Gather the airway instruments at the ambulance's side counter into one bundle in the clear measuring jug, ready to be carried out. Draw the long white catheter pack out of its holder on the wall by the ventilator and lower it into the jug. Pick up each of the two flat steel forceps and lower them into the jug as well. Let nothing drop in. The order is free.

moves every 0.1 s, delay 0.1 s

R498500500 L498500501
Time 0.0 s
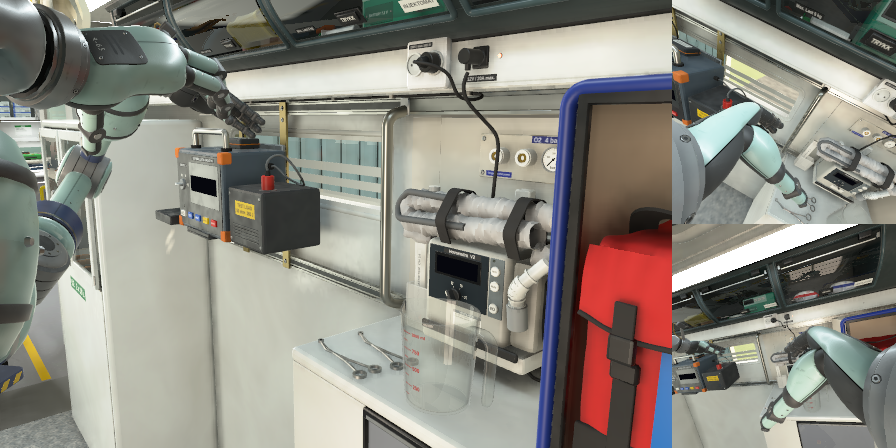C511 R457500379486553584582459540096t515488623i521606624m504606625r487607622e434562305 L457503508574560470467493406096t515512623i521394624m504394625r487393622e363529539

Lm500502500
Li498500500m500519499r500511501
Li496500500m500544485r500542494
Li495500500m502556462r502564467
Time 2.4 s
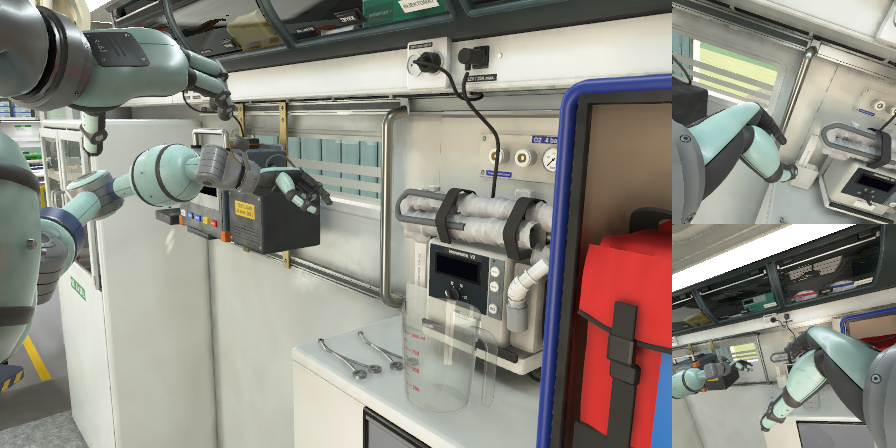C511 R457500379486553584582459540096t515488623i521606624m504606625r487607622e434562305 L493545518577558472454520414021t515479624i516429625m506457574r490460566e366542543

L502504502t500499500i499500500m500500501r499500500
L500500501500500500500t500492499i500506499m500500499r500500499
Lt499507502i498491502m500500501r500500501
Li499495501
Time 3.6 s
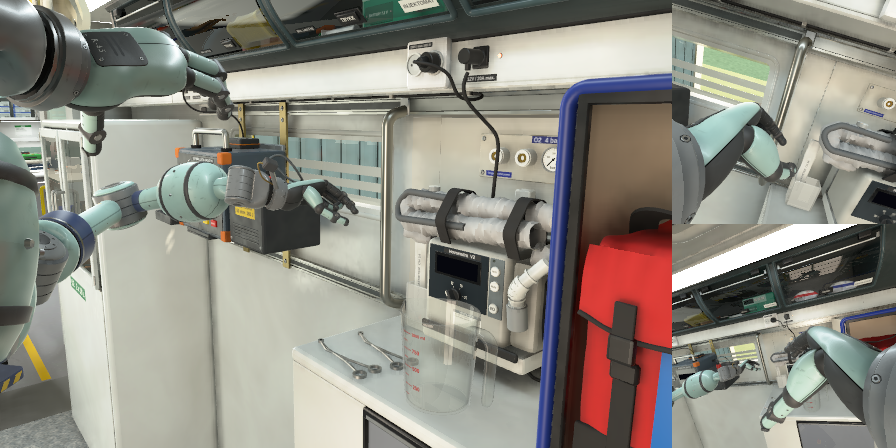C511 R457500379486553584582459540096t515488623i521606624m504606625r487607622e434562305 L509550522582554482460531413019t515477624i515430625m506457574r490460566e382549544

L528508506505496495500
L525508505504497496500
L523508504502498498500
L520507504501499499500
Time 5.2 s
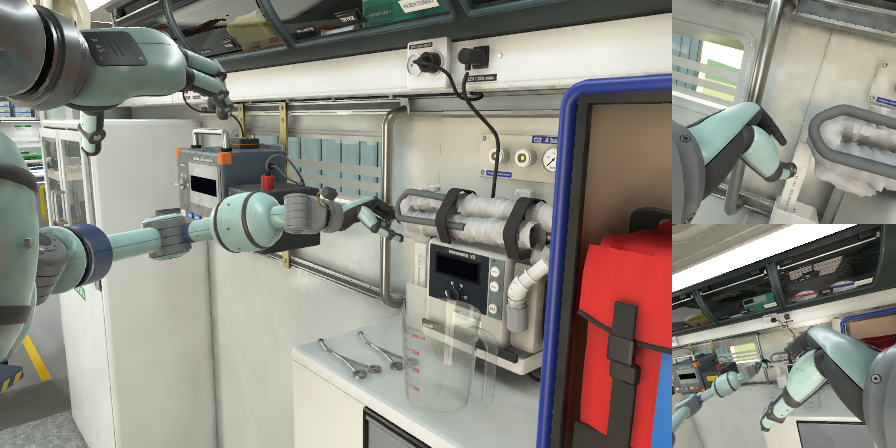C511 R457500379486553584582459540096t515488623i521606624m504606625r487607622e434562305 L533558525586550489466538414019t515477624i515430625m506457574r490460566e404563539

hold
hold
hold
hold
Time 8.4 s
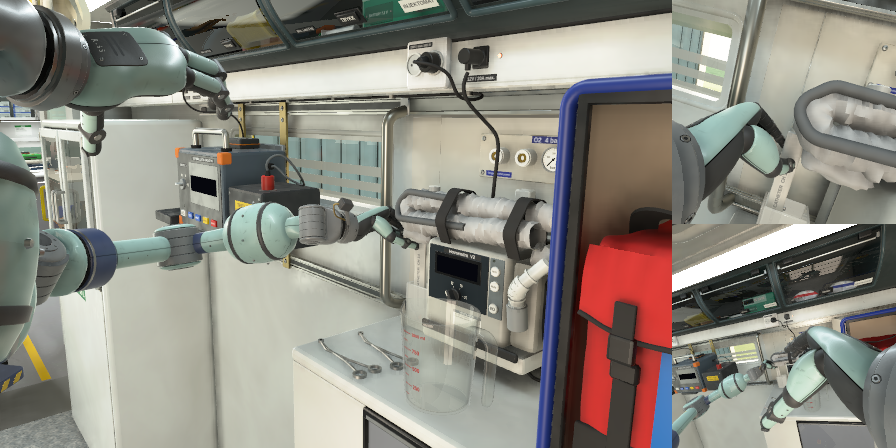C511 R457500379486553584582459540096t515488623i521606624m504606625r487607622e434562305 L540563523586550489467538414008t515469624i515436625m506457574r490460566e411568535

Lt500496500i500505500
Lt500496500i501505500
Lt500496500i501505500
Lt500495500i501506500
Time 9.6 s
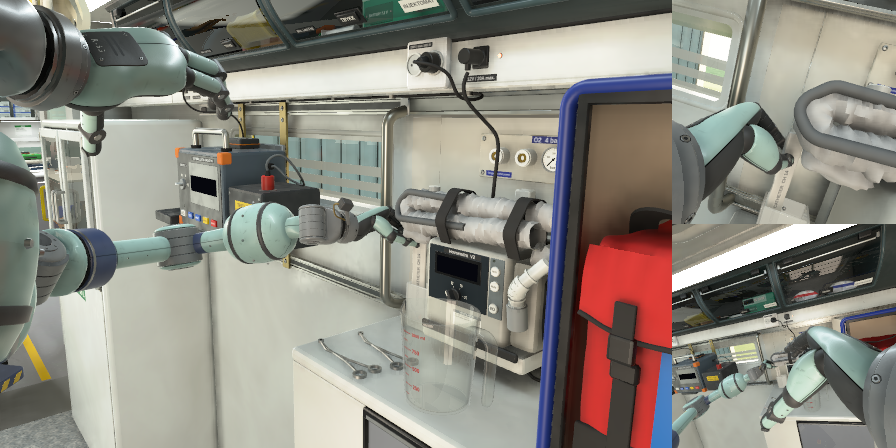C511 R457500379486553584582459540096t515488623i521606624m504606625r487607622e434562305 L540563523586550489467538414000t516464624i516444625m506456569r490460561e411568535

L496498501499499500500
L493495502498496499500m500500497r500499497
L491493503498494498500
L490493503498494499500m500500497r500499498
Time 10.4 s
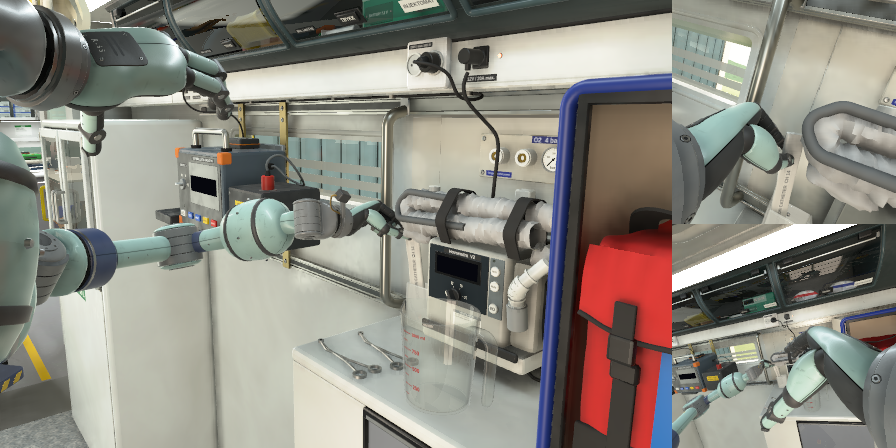C511 R457500379486553584582459540096t515488623i521606624m504606625r487607622e434562305 L535559525588548498479534408000t516464624i516444625m506456564r490459556e411568535

L490484503496493499500
L489480503494493500500
L489476503494492500500e522499488
L489475503494492500500
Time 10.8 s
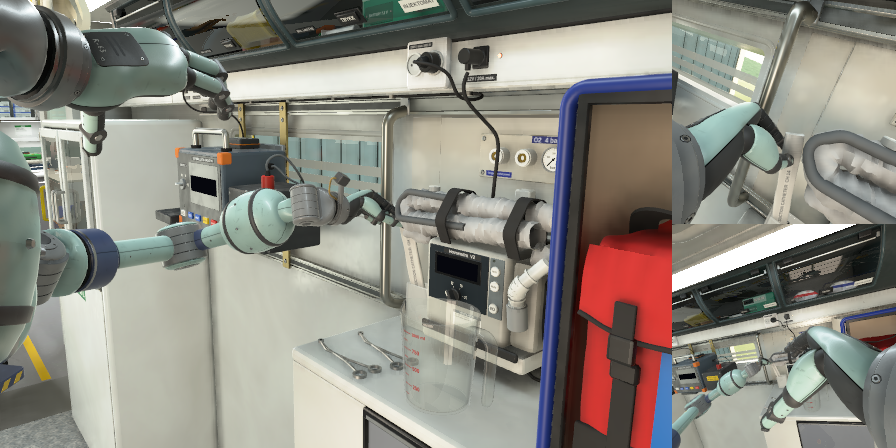C511 R457500379486553584582459540096t515488623i521606624m504606625r487607622e434562305 L532553527588548503489527404000t515464624i516444626m506455562r490457556e413567534

L489475503494492501500
L490476503493492501500
L489476502493492501500
L488476500494493501500
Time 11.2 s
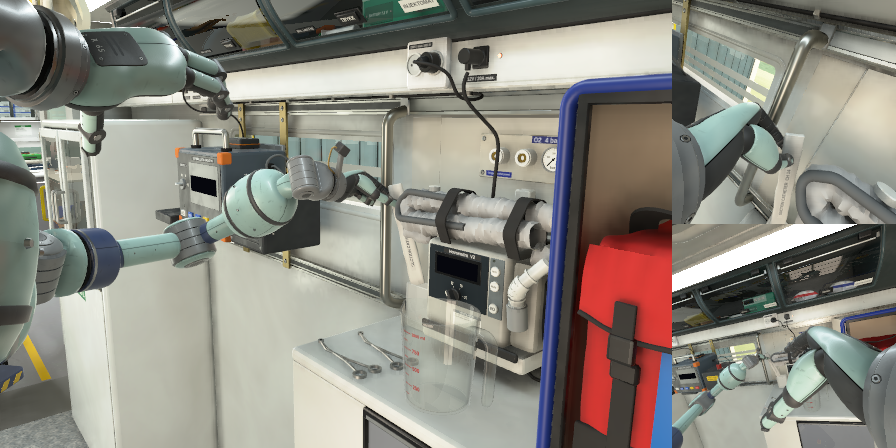C511 R457500379486553584582459540096t515488623i521606624m504606625r487607622e434562305 L529542528587549509500518402000t515463624i516444625m506455562r490457556e418565532

L484476496495495502500
L477475489496499504500t503488496
L470474481497503505500
L466473474497506507500e512487492
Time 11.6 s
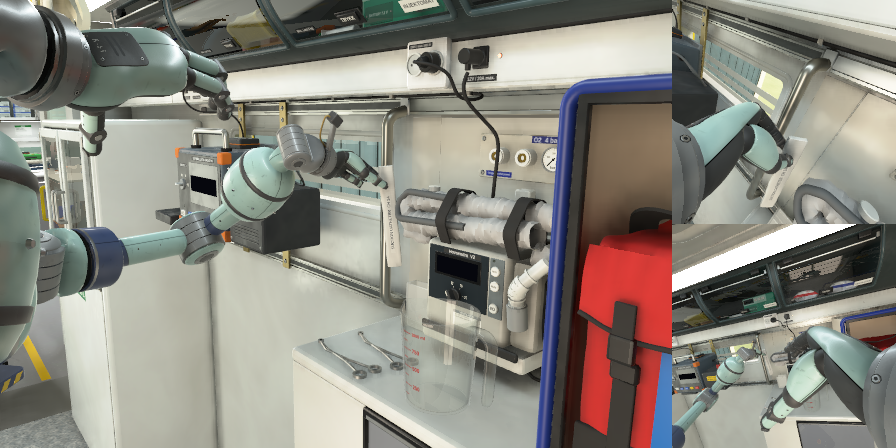C511 R457500379486553584582459540096t515488623i521606624m504606625r487607622e434562305 L521532525584554509504511401000t514464624i517445625m506455562r490457556e423562529

L471474470498510507500e514486491
L481478466499514506500
L494485466500517504500
L504491468501519503500
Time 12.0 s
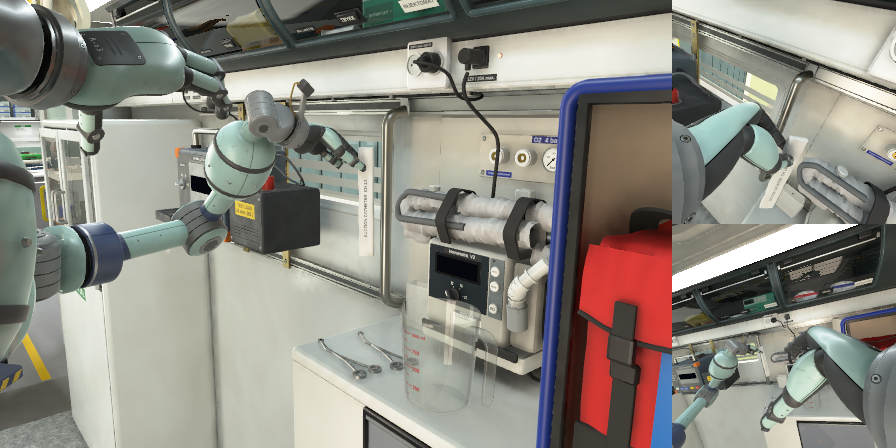C511 R457500379486553584582458540096t515488623i521606624m504606625r487607622e434562305 L511522509578562492483509402000t514464624i517445625m506455562r490457556e426556527

L510494470501519502500
L511495471501519501500
L511494471501519500500
L511494470500519500500t504488496i501509497
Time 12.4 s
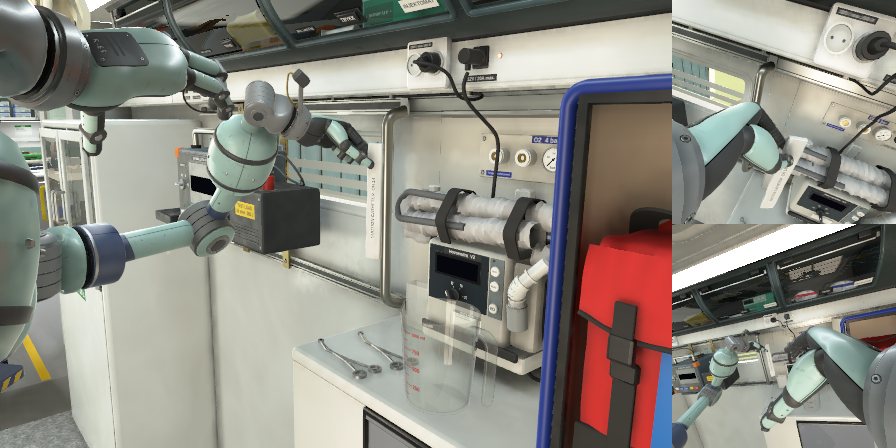C511 R457500379486553584582459540096t515488623i521606624m504606625r487607622e434562305 L516520497573564475460510409000t514464624i517445625m506455562r490457556e429555525

L511494470500518500500e516500485
L512495470501518500500e515498485
L515496467502518500500
L520498461502517501500
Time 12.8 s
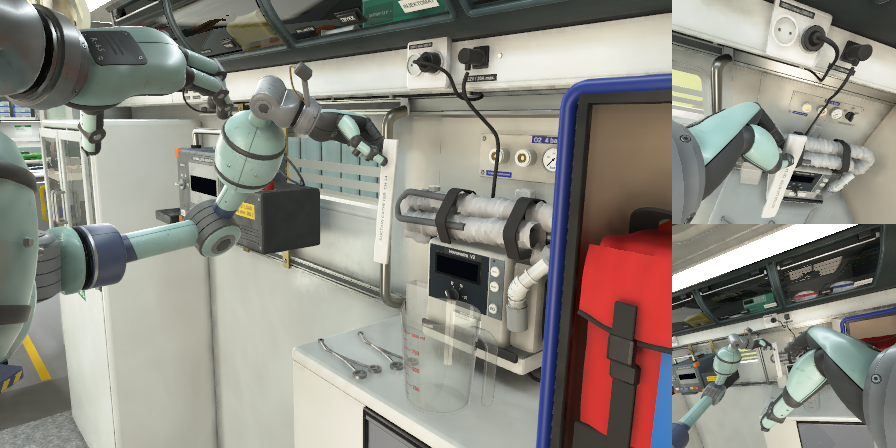C511 R457500379486553584582459540096t515488623i521606624m504606625r487607622e434562305 L521519483563565457437511423000t516463624i516445625m506455562r490457556e433554521

L524498457502513500500
L527502456502508499500
L528505457502504498500
L527505461502502498500
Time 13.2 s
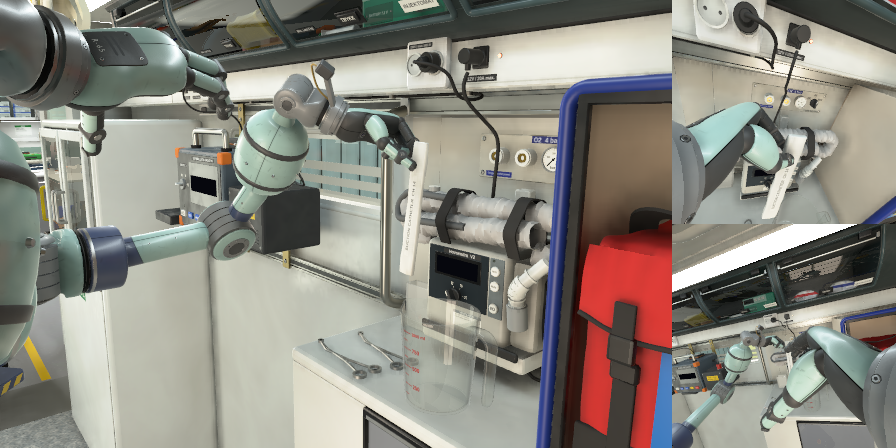C511 R457500379486553584582459540096t515488623i521606624m504606625r487607622e434562305 L534520462555567449424513436000t516463624i516445625m506455562r490457556e444553507

L522504468502500498500
L516503476502500498500
L509502485
L503500494
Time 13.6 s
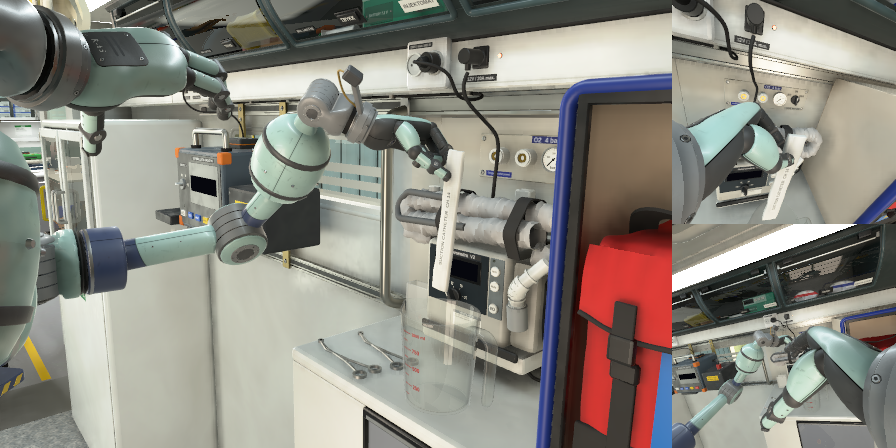C511 R457500379486553584582459540096t515488623i521606624m504606625r487607622e434562305 L542521451556567451424517437000t516463624i516445625m506455562r490457556e450553499

hold
L497499501
hold
L500503502499500500500
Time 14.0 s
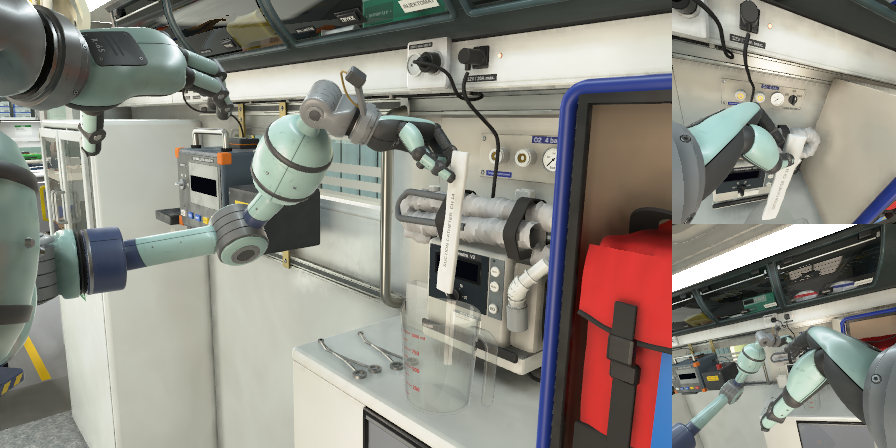C511 R457500379486553584582459540096t515488623i521606624m504606625r487607622e434562305 L542521451556567451424517437000t516463624i516445625m506455562r490457556e450553498

L504510506497500499500
L506519509497500500500
Re501505503 L504527507498500500500e499516503
L501531503498500501500
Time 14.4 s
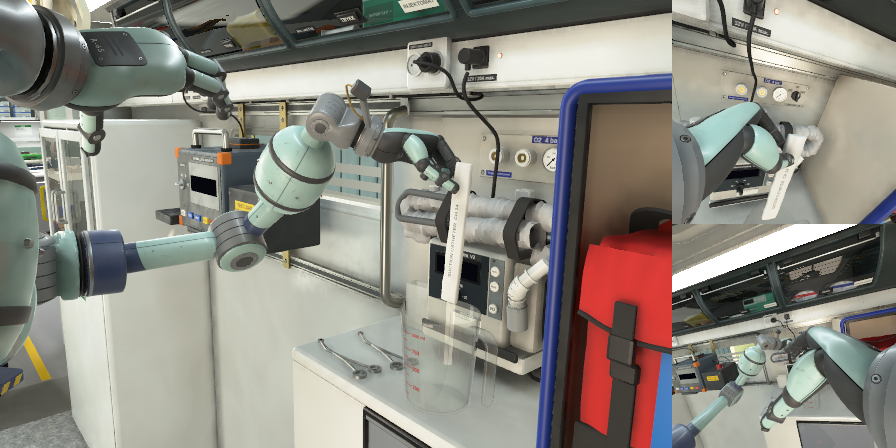C511 R457500379486553584582459540096t515488623i521606624m504606625r487607622e434562305 L544527453556565449424515436000t516463624i516445625m506455562r490457556e449556500

L500533501
L500536501
L500536501500500501500
L500535501
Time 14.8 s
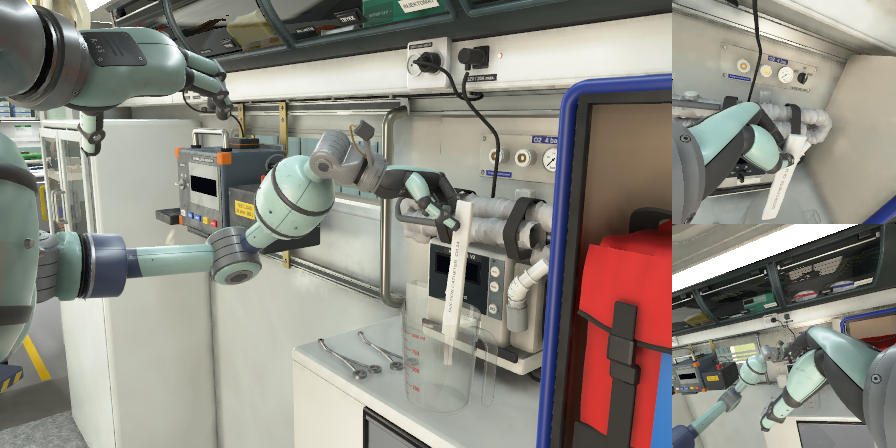C511 R457500379486553584582459540096t515488623i521606624m504606625r487607622e434562305 L545542454556565448424513436000t516463624i516445625m506455562r490457556e446564504

L500535501499500501500
L499531501e498515499
L499524500499500501500
L498515501
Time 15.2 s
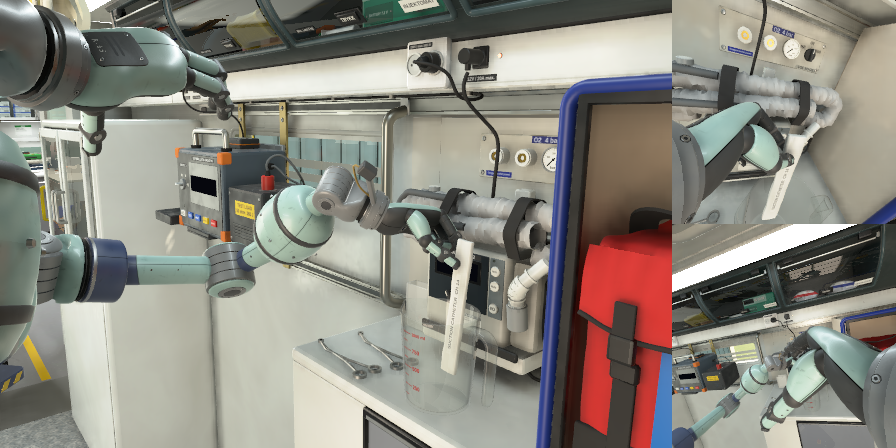C511 R457500379486553584582459540096t515488623i521606624m504606625r487607622e434562305 L546558454555565447424511436000t516463624i516445625m506455562r490457556e442573508

L498507500
hold
hold
Lt501488496
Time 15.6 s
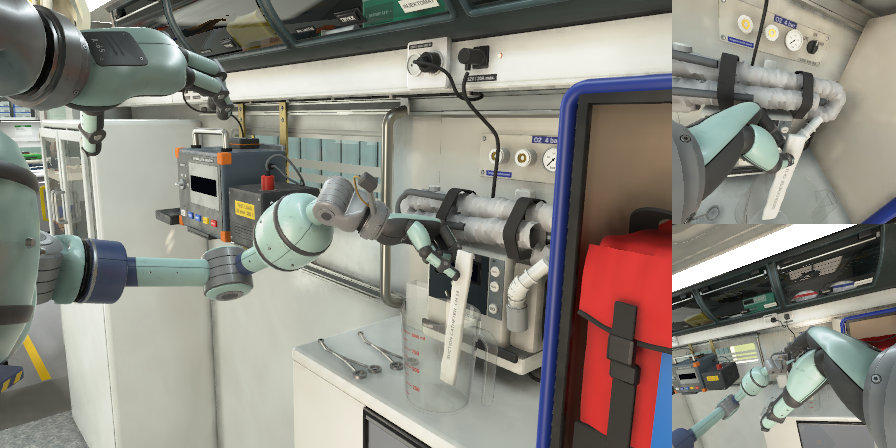C511 R457500379486553584582459540096t515488623i521606624m504606625r487607622e434562305 L546560454554565447424511436000t516463624i516445625m506455562r490457556e442574508

hold
hold
hold
hold
hold
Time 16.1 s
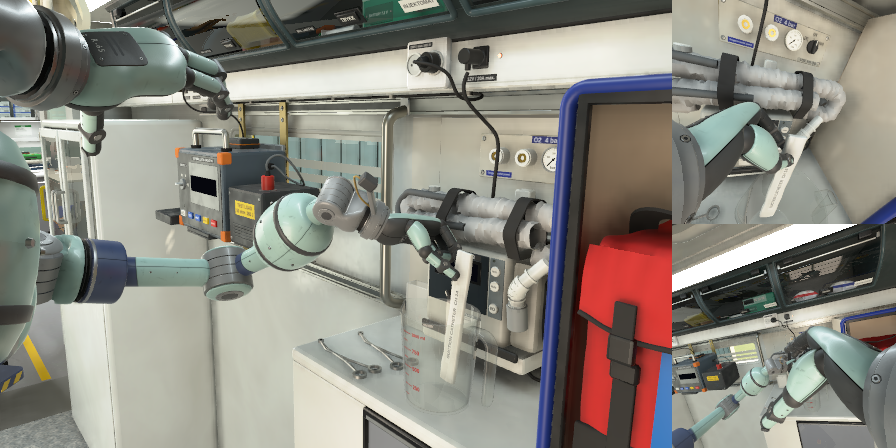C511 R457500379486553584582459540096t515488623i521606624m504606625r487607622e434562305 L546560454554565447424511436000t515463624i516445625m506455562r490457556e442574508

L498501500
L498503500
L498504500
L499503501
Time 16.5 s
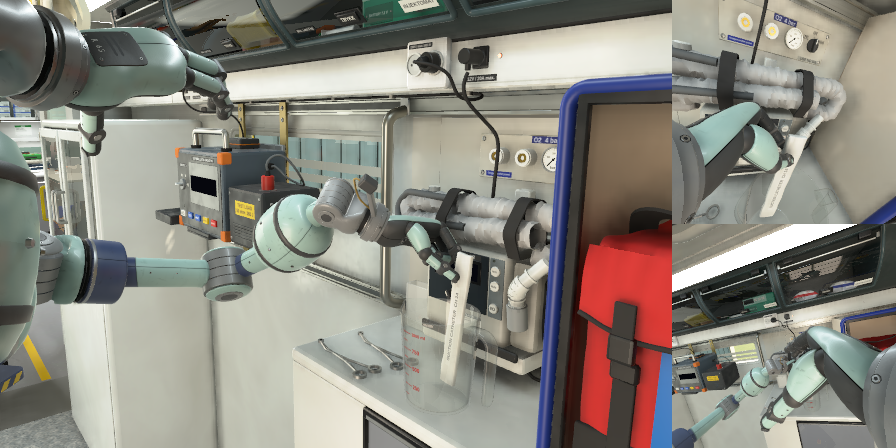C511 R457500379486553584582459540096t515488623i521606624m504606625r487607622e434562305 L546561454554565447424511436000t515463624i516445625m506455562r490457556e442575508

L499503501
L498503500
L498503500
L498503500
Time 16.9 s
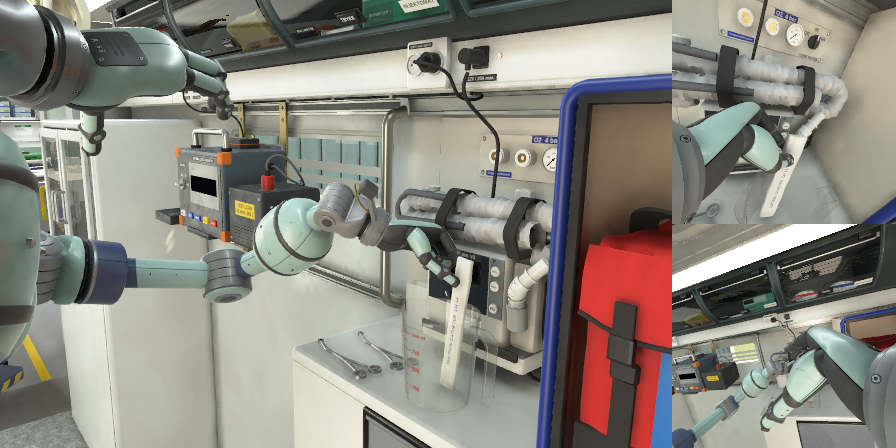C511 R457500379486553584582459540096t515488623i521606624m504606625r487607622e434562305 L546562454554565447424511436000t515463624i516445625m506455562r490457556e441576508

L498504500
R498500500 L498499500
hold
hold
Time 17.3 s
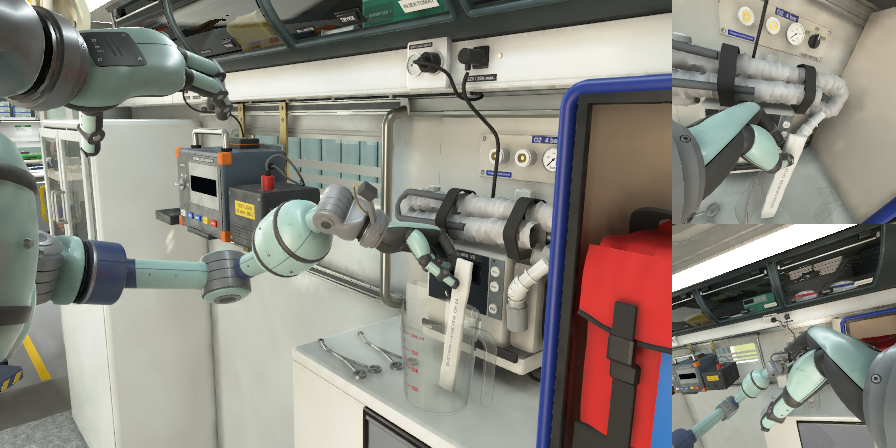C511 R457500379486553584582459540096t515488623i521606624m504606625r487607622e434562305 L546563454554565447424511436000t515463624i516445625m506455562r490457556e441576509

hold
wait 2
Lt502490497i501509497
Lt501495499i501504499
Lt500501500i500499500
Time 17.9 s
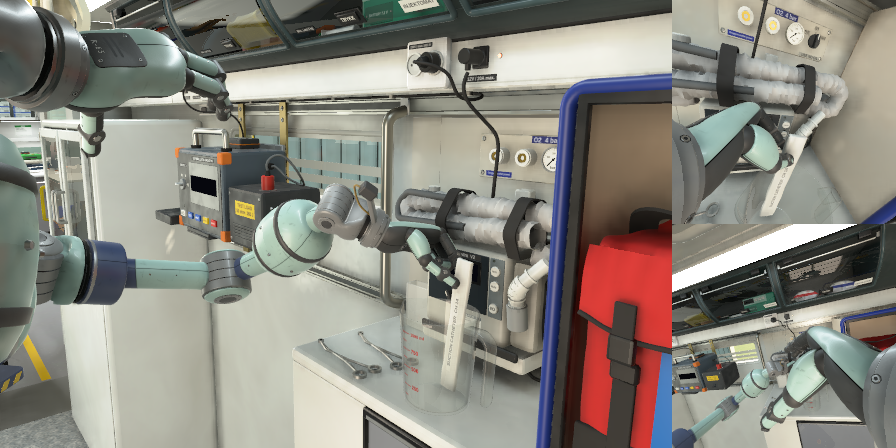C511 R457500379486553584582459540096t515488623i521606624m504606625r487607622e434562305 L546563454554565447424511436000t515463624i516445625m506455562r490457556e441576508

hold
hold
Lt500501500i500499500
Lt500502500i499498500
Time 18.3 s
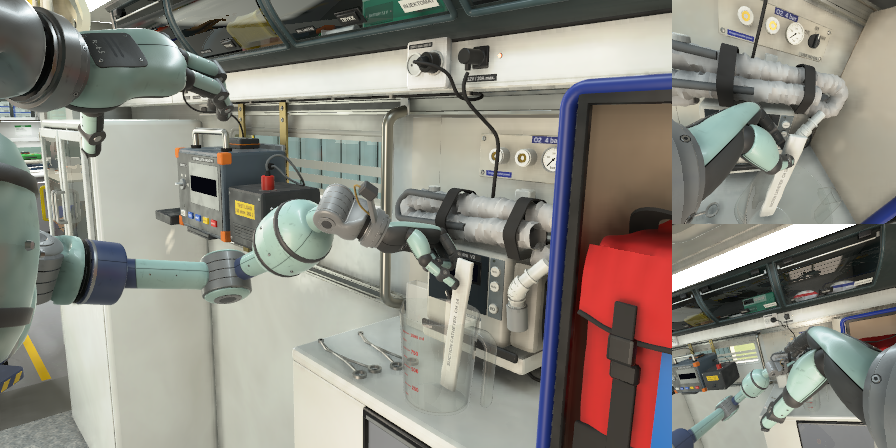C511 R457500379486553584582459540096t515488623i521606624m504606625r487607622e434562305 L546563454554565447424511436001t515465624i516443626m506455562r490457556e441576508

Lt500506500i499493500m500500502r500501502
Lt500509500i499490500r500501505
Li499491500m500500505r500501505
Lm500501508r500501505
